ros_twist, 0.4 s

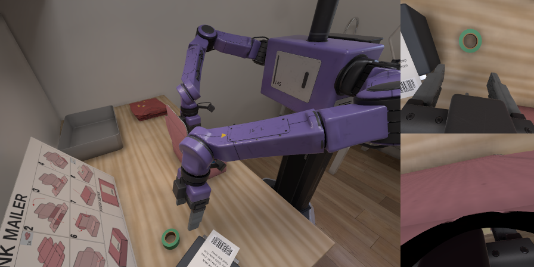R 521 -91 93, 2 0 -100, 7 -100 0, 63. L 649 223 94, 25 3 -97, 8 -100 -1, 72. Base. Camera 707 511 550, -29 -77 -57, -92 38 -5

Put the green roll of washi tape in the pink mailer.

right_twist: {linear: {x: 0.000, y: 0.000, z: 0.000}, angular: {x: 0.00, y: 0.00, z: 0.00}}
right_gripper: {position: 0.053}
left_twist: {linear: {x: 0.049, y: 0.003, z: -0.088}, angular: {x: 0.01, y: -0.04, z: 0.00}}
left_gripper: {position: 0.072}
cmd_vel: {linear: {x: 0.000, y: 0.000}, angular: {z: 0.000}}
